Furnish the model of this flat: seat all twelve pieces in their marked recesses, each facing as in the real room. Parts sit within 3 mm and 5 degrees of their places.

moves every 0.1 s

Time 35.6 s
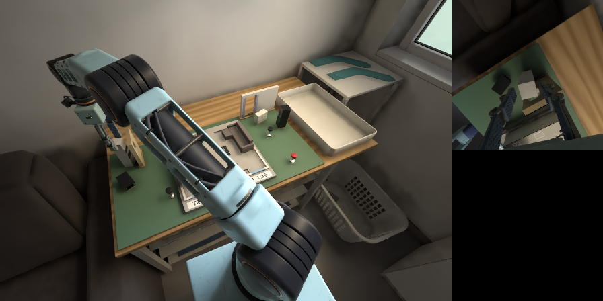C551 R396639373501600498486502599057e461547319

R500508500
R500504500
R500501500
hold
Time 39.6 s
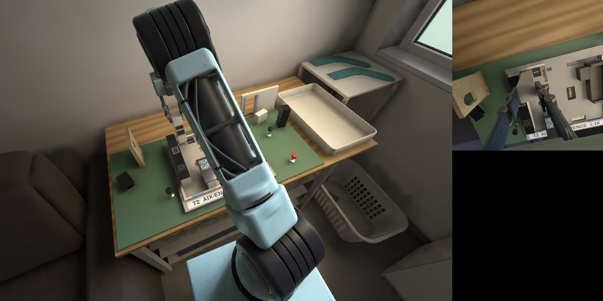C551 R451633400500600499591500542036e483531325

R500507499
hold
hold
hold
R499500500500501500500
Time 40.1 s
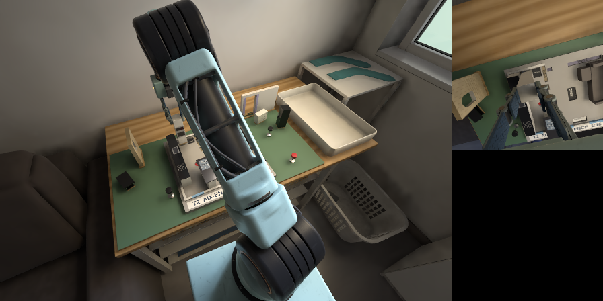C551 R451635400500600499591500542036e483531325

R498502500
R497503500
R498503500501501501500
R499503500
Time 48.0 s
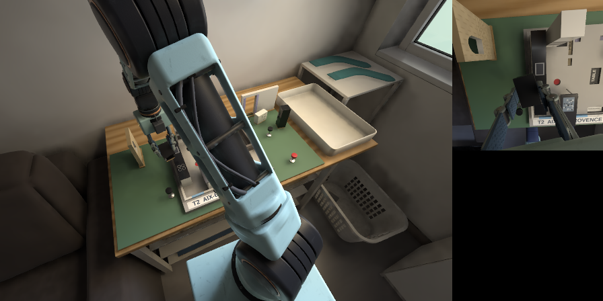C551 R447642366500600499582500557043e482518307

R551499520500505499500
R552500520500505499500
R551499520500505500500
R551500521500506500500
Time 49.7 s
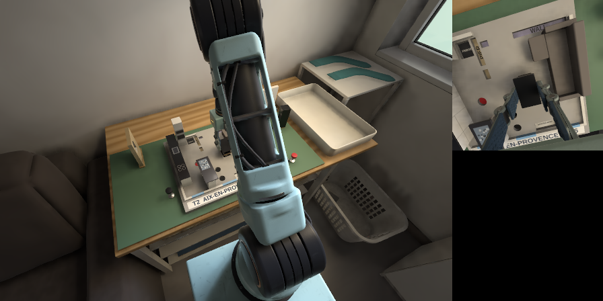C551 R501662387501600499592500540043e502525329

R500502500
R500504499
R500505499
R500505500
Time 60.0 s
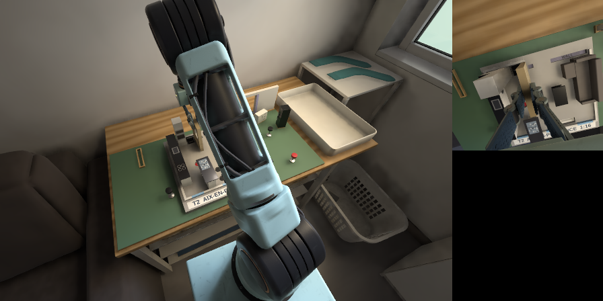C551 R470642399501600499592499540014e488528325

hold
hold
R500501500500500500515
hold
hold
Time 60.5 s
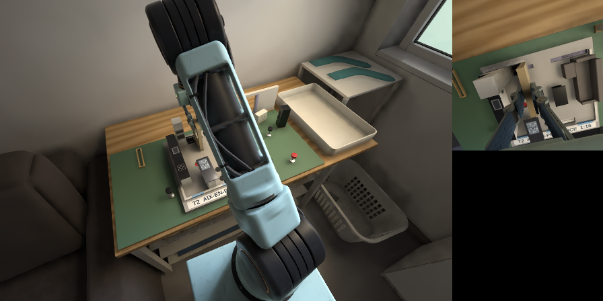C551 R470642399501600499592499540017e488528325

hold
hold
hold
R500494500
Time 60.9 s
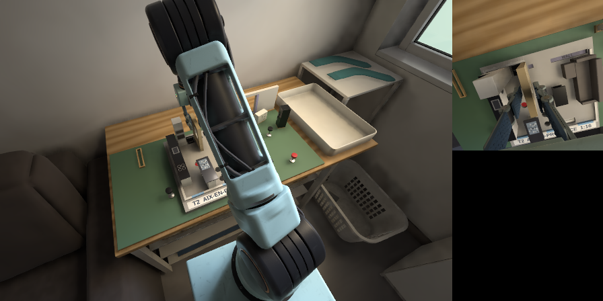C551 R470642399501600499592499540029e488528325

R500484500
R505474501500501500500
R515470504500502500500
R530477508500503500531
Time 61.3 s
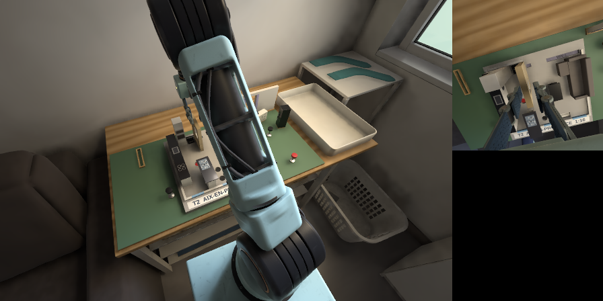C551 R472634399501600499592499539029e491524323

R543493511500504500500
R551504513499505500500
R553508514499506500500
R552508514500506500500
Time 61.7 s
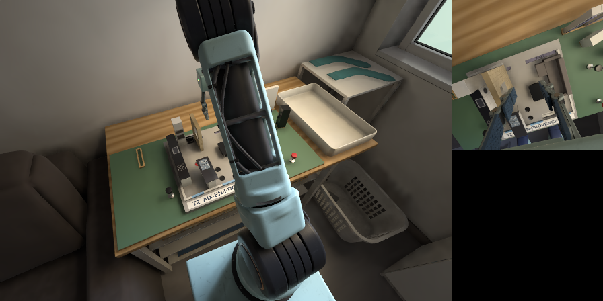C551 R493632405501600499595499532061e499523326

R552508514501506500500
R551507514500505500500
R552508513500505500500
R545507512500505500500
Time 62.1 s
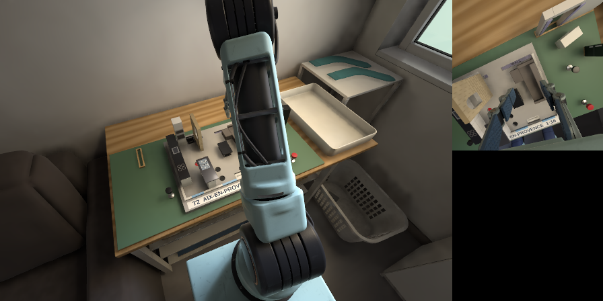C551 R515635411500600499597500525060e508526332

R539506510501505500500
R529505508501503500500
R522503506500502500500
R512501504
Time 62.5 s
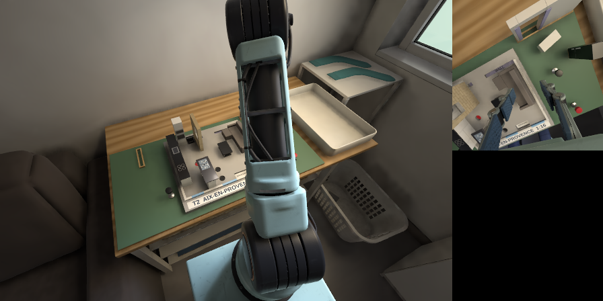C551 R529637414500600499598501519060e515530336

R505501502500501499500
hold
hold
hold
B500499500
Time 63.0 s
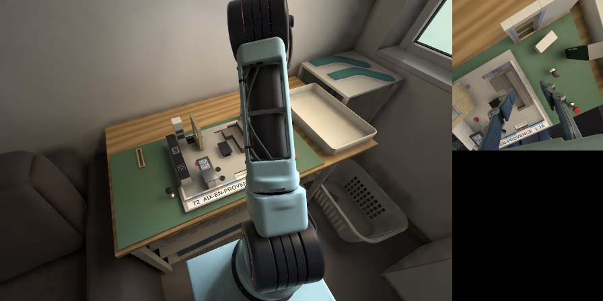C551 R530638415500600499598500518060e515530337

B500495500
B500490500
R501500500 B501484500
B501478500
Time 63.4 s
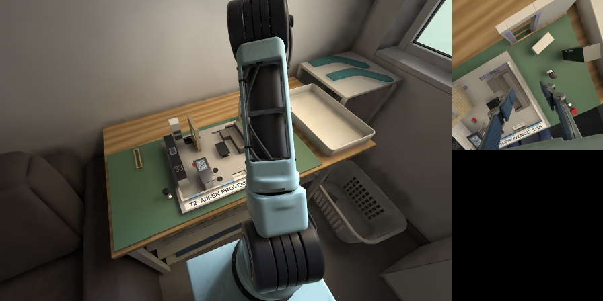C551 R531637415501600499598500518060e515530337

B501473500
B501469500
B501467500
B501465501
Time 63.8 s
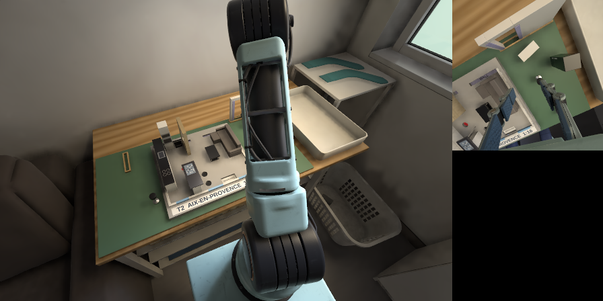C551 R530638415500600499598500518060e516530338

B501464501
B501465500
B501467500
B501469500
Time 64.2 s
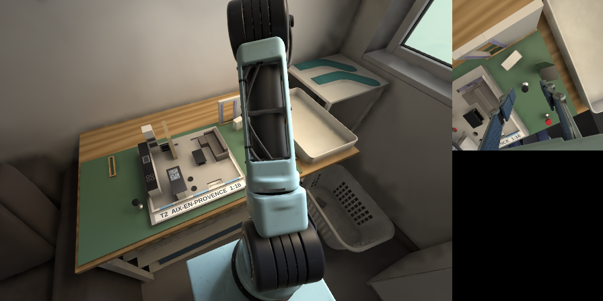C551 R530638415500600499598500518060e516530337

B501472500
B501476500
B501481500
B500487500
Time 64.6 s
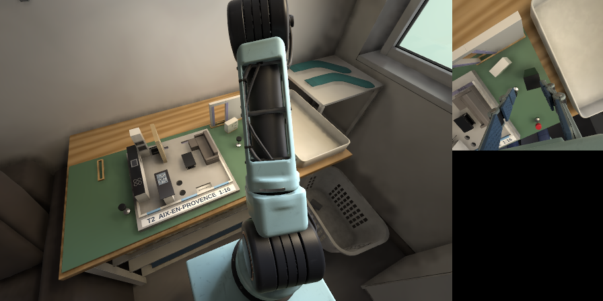C551 R530638415500600499598500518060e516530337

B500493500
hold
hold
hold
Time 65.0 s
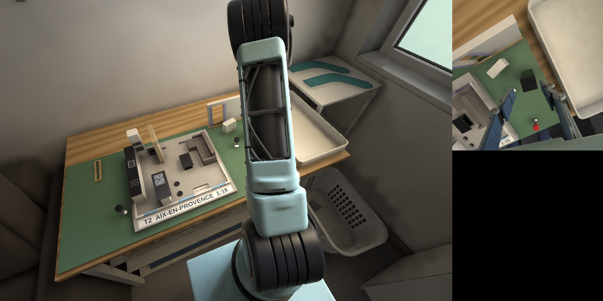C551 R530638415500600499598500518060e515530337

hold
hold
R501503501
R502506501
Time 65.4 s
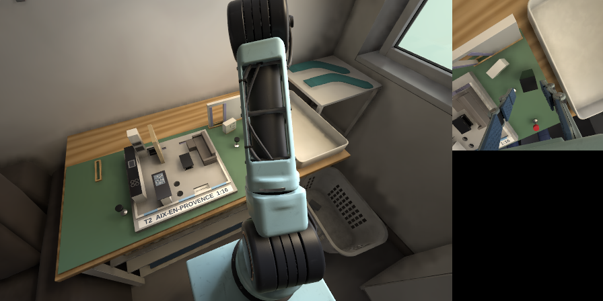C551 R531638415500600499598500518060e515530337

R502510502
R502513501500499501500
R501518501
R501521501
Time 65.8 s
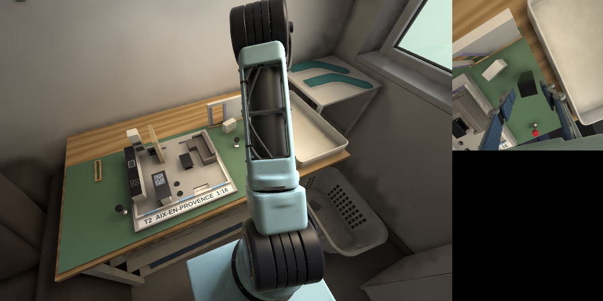C551 R531645415500600499598501519060e516533339

R500518501
R500513500
R500507500
R500504500
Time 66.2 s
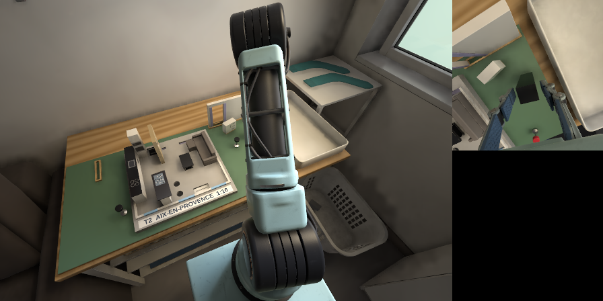C551 R531650416500600499598501519060e516536341

hold
R500501499
R500500499500500500460
R500500500500500500460
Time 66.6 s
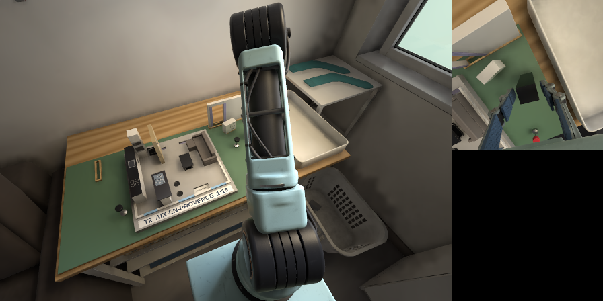C551 R532650415500600499598501519057e516536341

R500500500500500500460
R500500500500500500460
R500500500500500500460
hold
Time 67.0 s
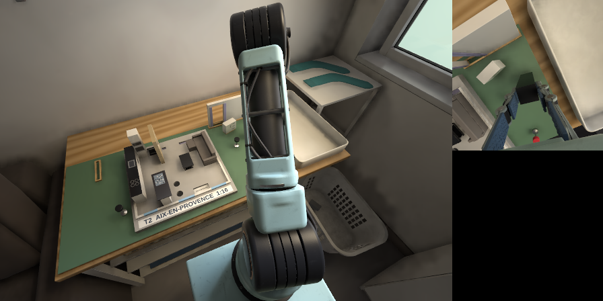C551 R532650415500600499598501519039e516536341

hold
hold
R499492500
R498483499500499500500
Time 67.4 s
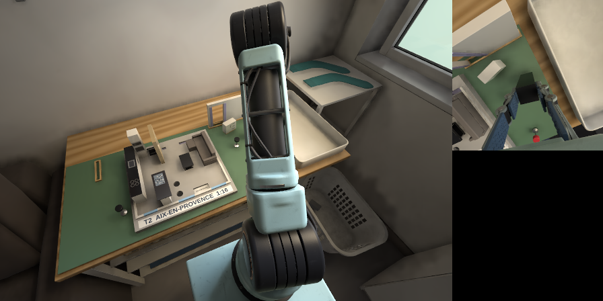C551 R531648415500600499598501519039e516535341

R491474497500495500500
R482471495500492500500
R472472493500488500500
R465476491500484500500
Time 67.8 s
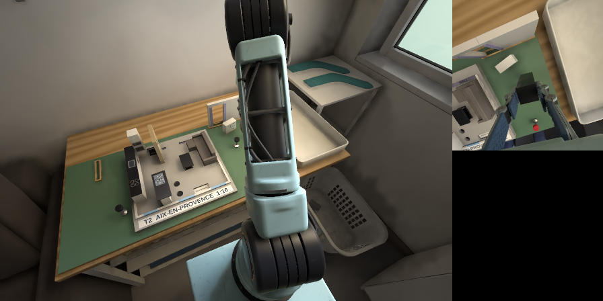C551 R522636413499600499594501533039e514529335

R461481490500482500500
R460484489500482500500
R459485490499481500500
R459486490499481500500
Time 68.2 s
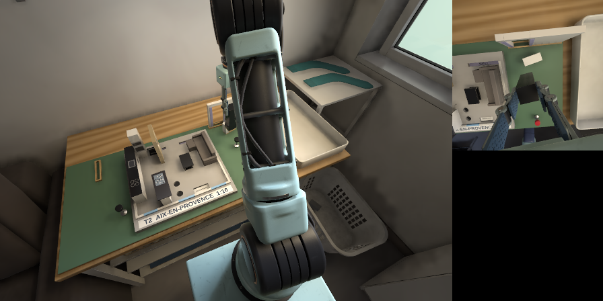C551 R505629409500600499581501558039e509523329

R459486490500482500500
R459486488500482500500
R459486489500481501500
R459486490500481501500
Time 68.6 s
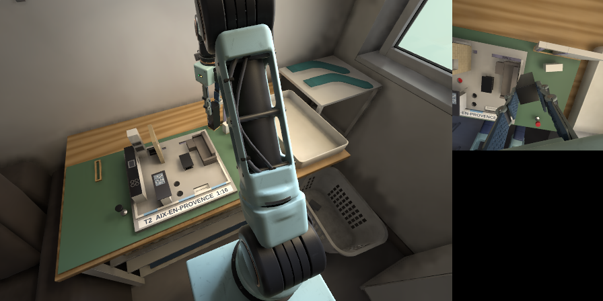C551 R487624404500600499562501579039e504520325

R461486490500482500500
R458486489500481500500
R459486489500481500500
R460486489500482500500
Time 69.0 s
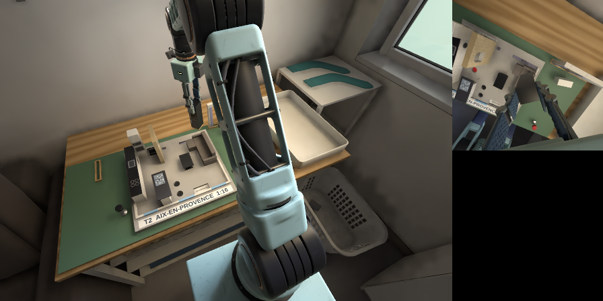C551 R472618400501600499541501591039e500519322

R459486489500482501500
R460486490500482501500
R460486490499482500500e484505498
R459486490500481500500
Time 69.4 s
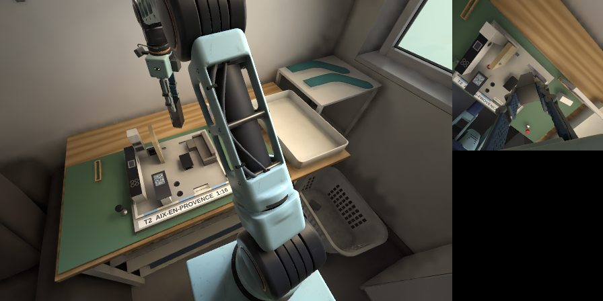C551 R454612395500600498514501599039e494521320

R459487489500481500500
R461486489500482500500
R460486490500482501500
R460486490500482501500
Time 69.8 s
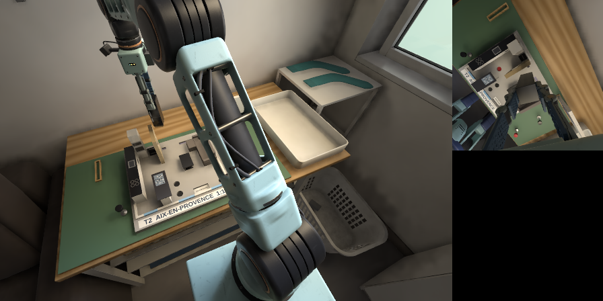C551 R434606390501600499482501598039e487524321

R462489490500483500500
R465492490500484500500
R473500493500488501500
R481508495500492501500
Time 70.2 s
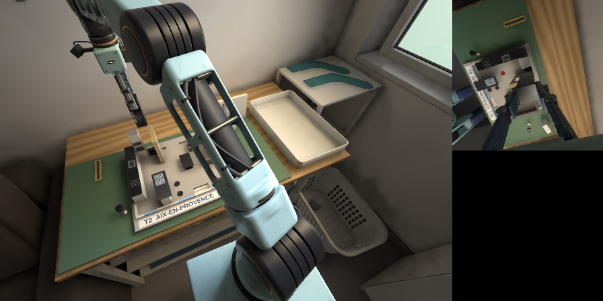C551 R421604387501600499462501593039e480530322

R491512498500495501500
R497510500
R500505500500500500500
hold
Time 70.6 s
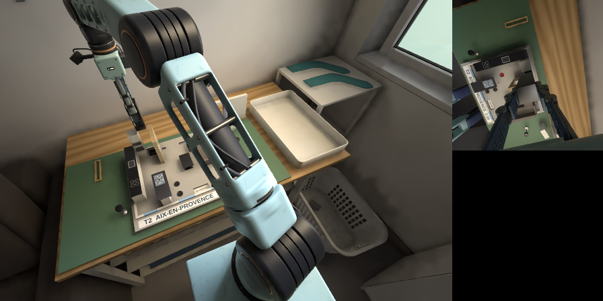C551 R419607386500600499459501591039e479531322

hold
hold
R501500501
R501501502
R501505501
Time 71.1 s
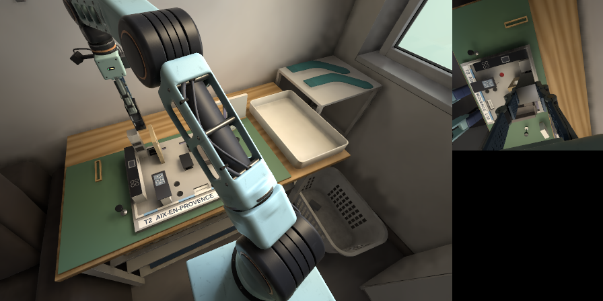C551 R419607387501600499459501591039e479532323

R501512500
R500523500
R500533501
R500540501
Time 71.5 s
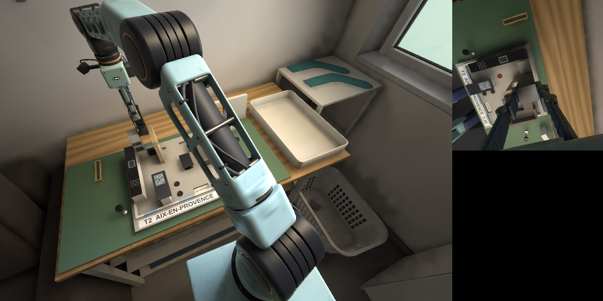C551 R419617387501600499459501591039e478533324

R500541500
R500540500
R500538500
R500533500
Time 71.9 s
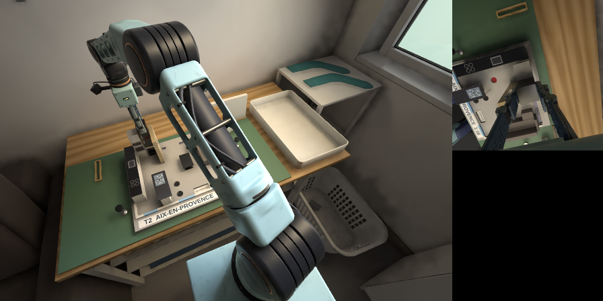C551 R419633387501600499460501591039e477537326

R500528500
R500520500
R500513500
R500505500
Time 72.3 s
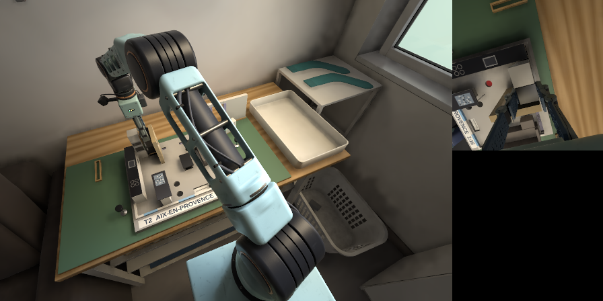C551 R419644387501600499460501591039e475541328

hold
hold
R500500500
hold
hold
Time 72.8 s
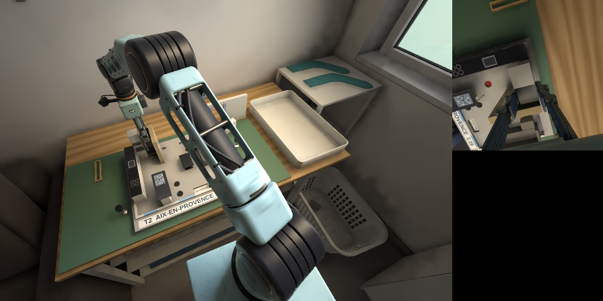C551 R419645387501600499460501591039e475541328

R500500499
R500502498
R500505499
R500506500
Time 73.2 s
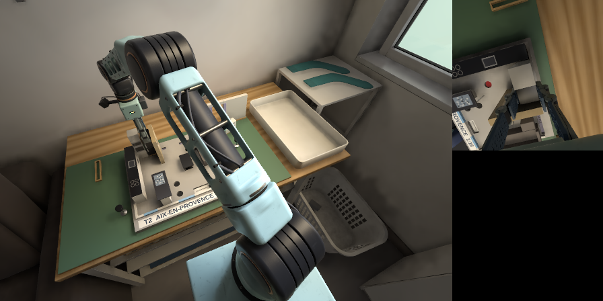C551 R419646386501600499460501591039e475541328

R500506500
R500504500
hold
hold
R500501500500500500510
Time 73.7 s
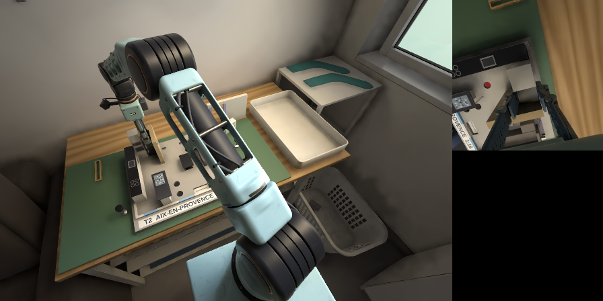C551 R419647386501600499460501591039e475542329

R500501500500500500508
hold
hold
R500494500
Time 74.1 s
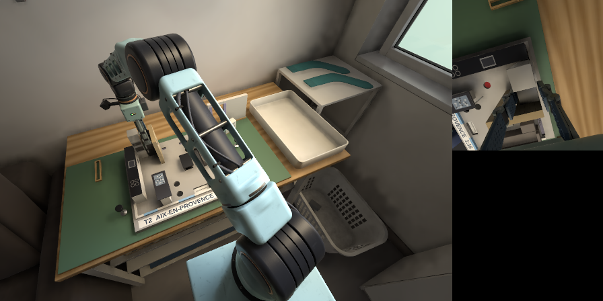C551 R419648386501600499460501591047e475542329

R500484500
R501471501
R504461502
R513458508500500499488
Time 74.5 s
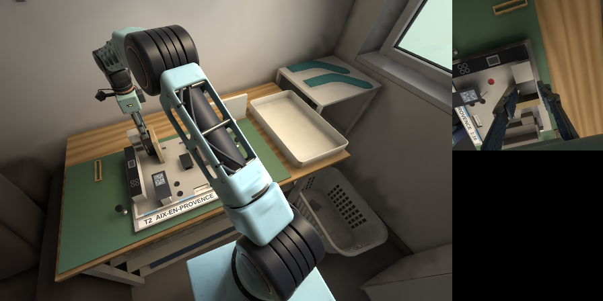C551 R420637387501600499460501591047e477537327

R526463516501500498500
R537475523501500498500
R542486527501500498500
R545496528501500497500
